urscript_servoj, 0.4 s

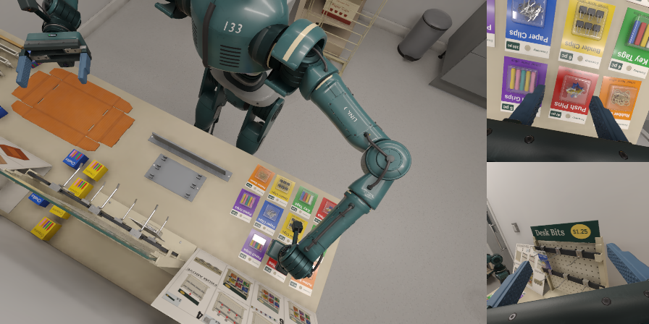R joints 82 76 -82 127 33 -1 -125, 483 -149 411, 65 76 1, 76 -65 1, 110. L joints 90 76 -117 82 96 -71 15, 381 512 61, -15 -3 -99, -18 98 0, 66. Torso joints 437. Base. Camera 542 391 878, -36 -19 -91, -63 77 9
servoj([1.4330, 1.3339, -1.4311, 2.2176, 0.5797, -0.0233, -2.1804]) # right
rq_move(0) # right
servoj([1.5641, 1.3192, -2.0431, 1.4393, 1.6801, -1.2471, 0.2678]) # left
rq_move(102) # left
set_torso([0.437])
set_base([0.000, 0.000, 0.0000])

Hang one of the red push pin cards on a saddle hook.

servoj([1.4344, 1.3333, -1.4328, 2.2165, 0.5800, -0.0222, -2.1805]) # right
servoj([1.5306, 1.2730, -2.0456, 1.3249, 1.7363, -1.3028, 0.1885]) # left
